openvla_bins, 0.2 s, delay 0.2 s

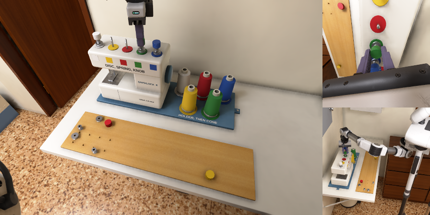R -67 -222 596, 1 65 76, -3 -76 65, 25. Base. Camera 588, -1 -65 -76

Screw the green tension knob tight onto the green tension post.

128 128 128 128 182 192 1 128 128 128
